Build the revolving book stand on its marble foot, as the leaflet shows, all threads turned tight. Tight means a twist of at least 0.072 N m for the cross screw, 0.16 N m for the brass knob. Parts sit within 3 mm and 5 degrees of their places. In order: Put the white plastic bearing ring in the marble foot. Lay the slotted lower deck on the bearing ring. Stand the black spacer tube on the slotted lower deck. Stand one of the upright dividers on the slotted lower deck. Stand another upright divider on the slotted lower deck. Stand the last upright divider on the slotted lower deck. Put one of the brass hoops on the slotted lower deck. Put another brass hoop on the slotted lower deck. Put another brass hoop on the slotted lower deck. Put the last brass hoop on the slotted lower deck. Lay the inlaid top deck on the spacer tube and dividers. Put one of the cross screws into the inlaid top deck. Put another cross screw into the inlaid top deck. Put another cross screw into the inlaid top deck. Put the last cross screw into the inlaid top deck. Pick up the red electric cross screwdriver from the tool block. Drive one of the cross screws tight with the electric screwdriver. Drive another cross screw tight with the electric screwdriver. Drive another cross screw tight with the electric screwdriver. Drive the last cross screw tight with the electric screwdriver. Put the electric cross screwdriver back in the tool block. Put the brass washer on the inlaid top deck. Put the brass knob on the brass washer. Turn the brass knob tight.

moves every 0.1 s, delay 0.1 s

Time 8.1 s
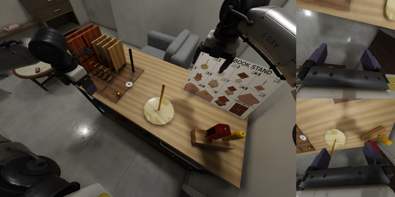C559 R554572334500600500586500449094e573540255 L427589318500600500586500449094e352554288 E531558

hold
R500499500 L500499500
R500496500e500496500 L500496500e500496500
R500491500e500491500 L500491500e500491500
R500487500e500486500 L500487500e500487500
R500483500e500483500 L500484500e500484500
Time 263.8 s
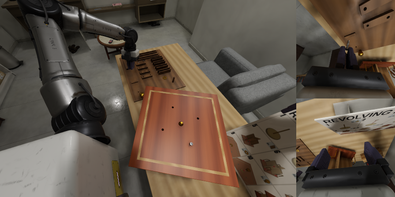C557 R610572272500600500534500406094e575539200 L473611375494593464596496473008e410535354 E571558

L516456454480498505500
L517458452481498505500
L517460451482498505500
L517461450483499504500
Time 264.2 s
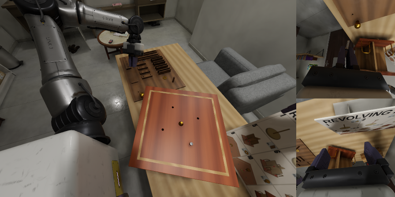C557 R610572272500600500534500406094e575539200 L480591355489579440597496477008e411534354 E571558

L518462449484499504500e507499503
L518464448485498504500e509499504
L519466448486498504500e511502506
L519467448486499504500e514506509
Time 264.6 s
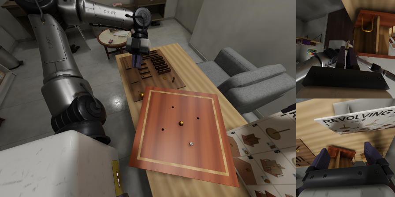C557 R610572272500600500534500406094e575539200 L488575333486564424598497480008e415534356 E571558

L519469447487499504500e517504509
L519470446487498503500e520501508
L520472445488498503500e524494506
L520475444488499503500e529483502
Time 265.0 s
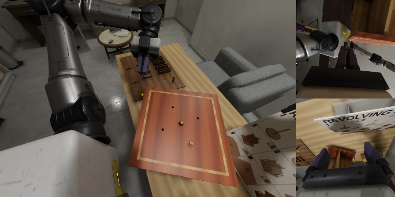C557 R610572272500600500534500406094e574539200 L496562310484548414598498481008e424534359 E571558

L520480443489499503500e534474497
L520486442490498503500e537470494
L519497443492498503500e542471492
L518508446495499502500e547475491
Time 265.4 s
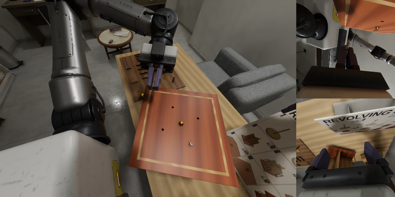C557 R610572272500600500534500406094e575539200 L505554285483535408598500482008e441521356 E571558

L514518455497499501500e545484492
L510525467e539493495
R500500500 L506525482e527501500
L503520493e517504501
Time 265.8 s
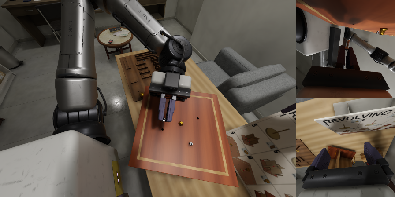C557 R610572272500600500534500406094e574539200 L510562268483531406598501482008e457516354 E571558

L501511498
hold
hold
hold
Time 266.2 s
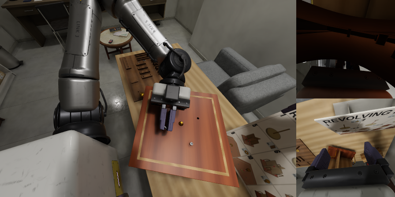C557 R610572272500600500534500406094e574539200 L511566267483531406599501483008e459517355 E571558

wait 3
L499502500
L499504500
L499505501
L499505501
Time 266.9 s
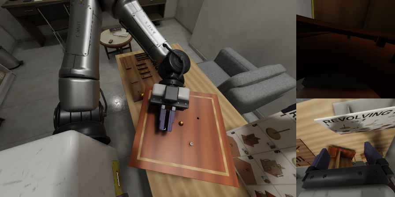C557 R610572272500600500534500406094e575539200 L510568267483531406598500483008e460518355 E571558

L499505501
L499504500
L500502500
hold
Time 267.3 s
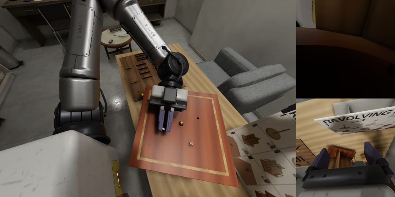C557 R610572272500600500534500406094e575539200 L510569267484531406599500483008e460518355 E571558

hold
L500500500500500500510
hold
hold
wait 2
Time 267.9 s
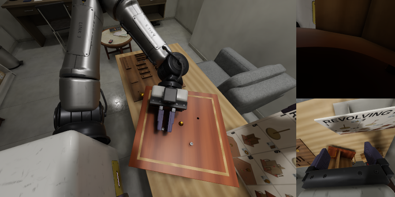C557 R610572272500600500534500406094e575539200 L510569267484531406599500483018e460518355 E571558

hold
L500489503
L501477506500500500514
L501469506
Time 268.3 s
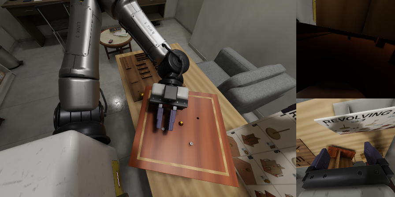C557 R610572272500600500534500406094e574539200 L510564269484531406599500483018e457517355 E571558

L501468504e484489494
L501473502e488490494
L500481500e492494496
L500490500
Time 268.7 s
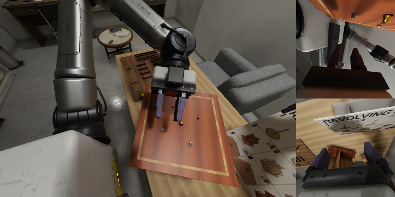C558 R609573269500600500530500405094e571540197 L510554270480531407598501479032e453515354 E571558

L500497500
hold
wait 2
L501500501
L503500505501498499500
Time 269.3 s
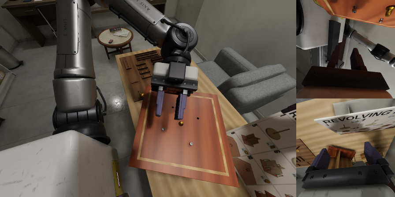C557 R610572272500600500534500406094e575539200 L511552270484531406599500483032e451514353 E571558

L506500512502496498500
L509500519503495498500
L512500525504493497500
L515500532505491497500
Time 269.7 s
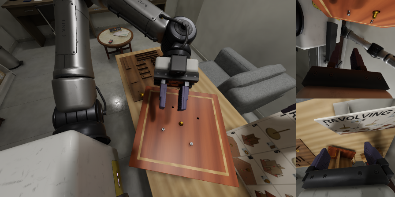C557 R610572272500600500534500406094e575539200 L514552278492535407600498491032e446516354 E571558

L516500539506489497500
L516500547507486497500
L515502555507484498500
L513504562507483499500
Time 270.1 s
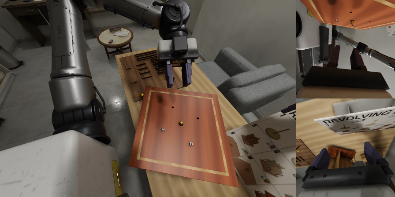C557 R610572272500600500534500406094e575539200 L521553298512544411599494510032e436521356 E571558

L510507568508481499500e475519505
L507511574508480501500e475523506
L503515579507478503500e477527507
L499521583507477505500e479530507
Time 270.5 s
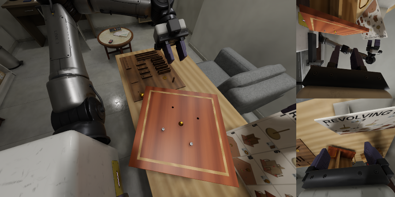C557 R610572272500600500534500406094e575539200 L524557330536553423592493538032e425531358 E571558

L495528584506476506500e482531507
L491535583505476508500e486533507
L488541580504476511500e489534507
L485548577503476513500e495535508
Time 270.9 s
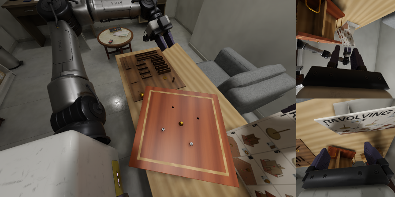C557 R610572272500600500534500406094e575539200 L519571366553563443573499568032e419545361 E571558

L484552572502477514500e498534507
L483556567502477516500e504534508
L483557559502479517500e507531507
L484558553502480518500e513528508
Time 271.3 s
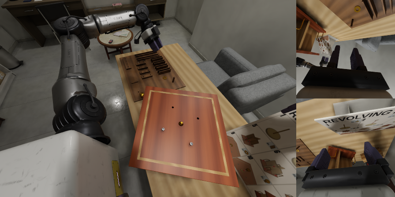C558 R609573269500600500530500405094e572540197 L515596394552576461549511586032e423561368 E571558

L484556547502481519500e515525508
L484552541503482519500e517522506
L485546537504484519500e518519505
L486541533505485519500e519517505
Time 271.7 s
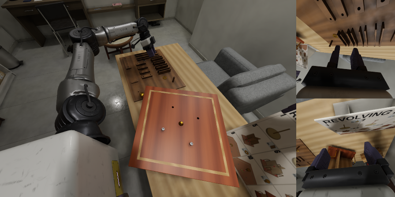C557 R610572272500600500534500406094e574539200 L505617413538590477518518597032e428570368 E571558

L487534530506486518500e519514505
Re499500500 L488527527506487516500e520508504
L489520524506489515500e519505503
L489516523507490515500e519502504
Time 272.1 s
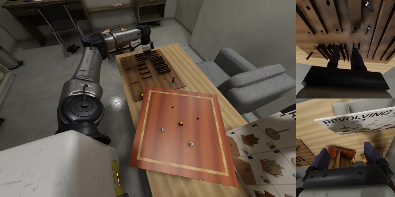C558 R609573269500600500530500405094e571540197 L504630424518598488499512599032e439576372 E571558

L491511519506491512500
L493507515506493510500
L494505512505495508500
L495502509504496506500
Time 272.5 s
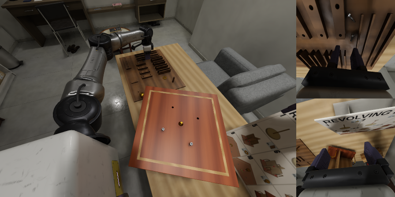C557 R610572272500600500534500406094e574539200 L496633431503600498484503599032e442575370 E571558

L497501506502497504500
hold
L500500501
hold
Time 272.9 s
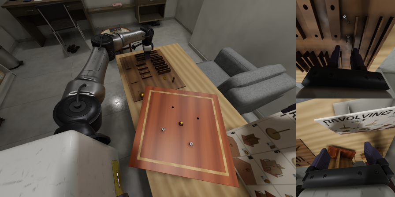C557 R610572272500600500534500406094e574539200 L495633433500600500481500598032e444576370 E571558

hold
hold
L500500499501500500500
hold
hold
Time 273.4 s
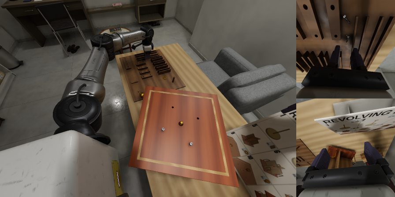C557 R610572272500600500534500406094e574539200 L495633432500600500481500598032e443576370 E571558

hold
hold
L499502500500501500479
L499504501
L499503501499501500500
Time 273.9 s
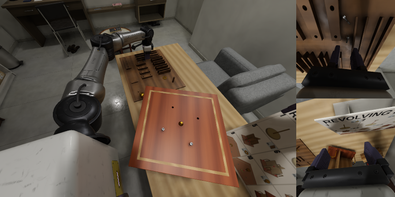C557 R610572272500600500534500406094e574539200 L495634432500600501482499598028e443576370 E571558

L500502500
L500506500
L500511500
L500509499
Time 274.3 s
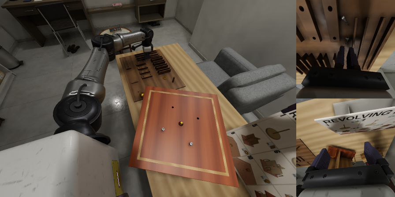C557 R610572272500600500534500406094e574539200 L495637433500600500482500598011e444577370 E571558

hold
hold
hold
L500501500
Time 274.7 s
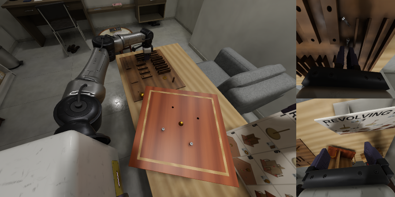C557 R610572272500600500534500406094e574539200 L495637432500600500482500598011e444577370 E571558

L500503500
L500505500
L500506500
L500506500
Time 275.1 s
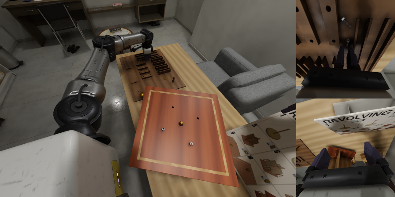C557 R610572272500600500534500406094e574539200 L495639432500600500482500598011e445577370 E571558

L500506500
L500506500
L500504500
hold
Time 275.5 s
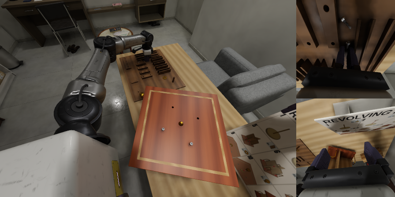C557 R610572272500600500534500406094e574539200 L495642432500600500482500598011e445578370 E571558

hold
L500500501500500500489
hold
L500500500
hold
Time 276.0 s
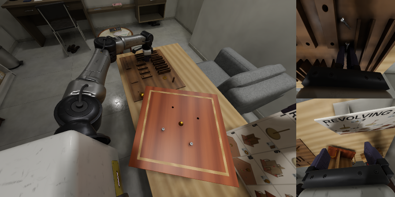C557 R610572272500600500534500406094e574539200 L495642433500600500483500598011e445578370 E571558

hold
hold
hold
hold
L500488500
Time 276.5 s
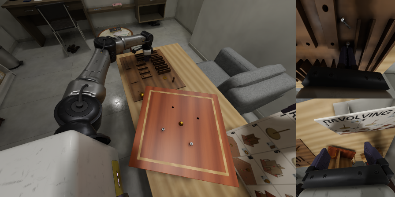C557 R610572272500600500534500406094e574539200 L495642433500600500482500598002e445578370 E571558

L499476499
L497472496500496500500
L494477491500492500500
L489487485500486500500
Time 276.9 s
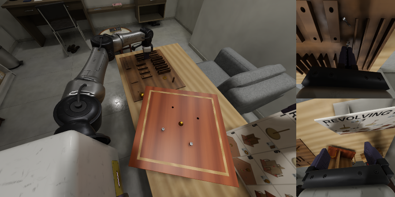C557 R610572272500600500534500406094e574539200 L494632431500600500478500598002e440575370 E571558

L485497480500481500500
L483501478500479500500
L483500478499478499500
L483500478499478499500
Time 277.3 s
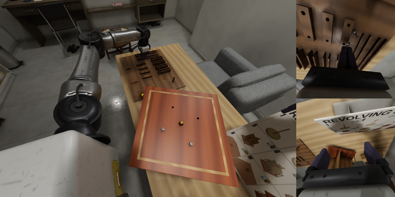C557 R610572272500600500534500406094e574539200 L488630423500600501452499588002e427570367 E571558

L483500479500478500500
L483500478500478500500e475493492
L483500478499479500500e476495492
L483500478499479500500
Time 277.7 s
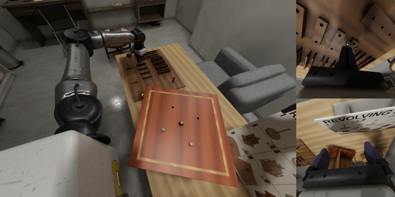C557 R610572272500600500534500406094e574539200 L480630413500600501426500567002e416567363 E571558

L484500479500479500500
L485501480500480500500
L487502483499482500500
L491508489499489500500
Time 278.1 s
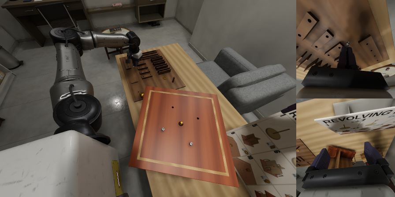C557 R610572272500600500534500406094e574539200 L474631404500600501409500542002e407564359 E571558

L496514495500495500500
L499517499
L500518500
L500517500
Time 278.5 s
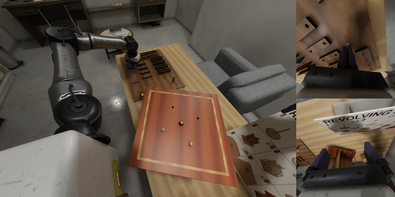C557 R610572272500600500534500406094e574539200 L472637402500600500406500534002e408564359 E571558

L500515500
L500508500
hold
hold
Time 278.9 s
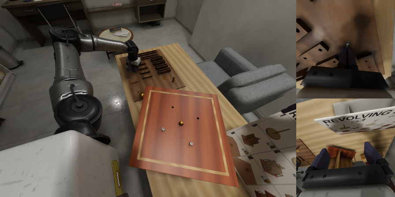C557 R610572272500600500534500406094e574539200 L472642402500600500406500534002e409564360 E571558

L500501500500500500510
L500501500500500500508
hold
hold
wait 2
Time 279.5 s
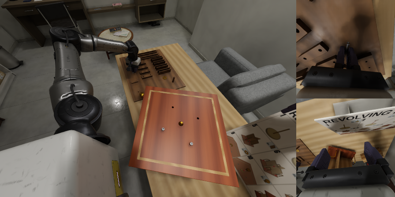C557 R610572272500600500534500406094e574539200 L472642402500600500406500535010e409564360 E571558

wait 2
L500490500500505500500
L500482499500512500506
L499485497500525500500e494500497
L499493495500537500500e494502497
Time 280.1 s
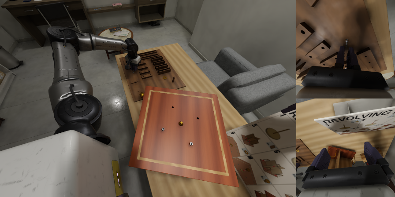C557 R610572272500600500534500406094e574539200 L472637401500600500415500553010e407564359 E571558

L499497494500544500500
L499497494500545500500
L498496495500545500500
L499496495500545500500
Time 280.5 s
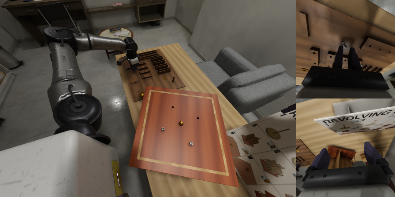C557 R610572272500600500534500406094e574539200 L471635399500600500466500594016e405563358 E571558

L499496495500546500500e496502498
L499496494500545500500
L499497494500545500500
L498498495500546500500
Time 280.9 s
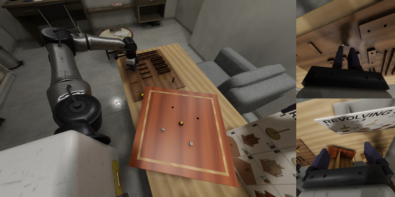C558 R609573269500600500530500405094e571540197 L475635397501600500537500593016e406564360 E571558

L498499495500545500500
L498500494500545500500e497500498
L499500494500545500500e496503498
L499499495500545500500
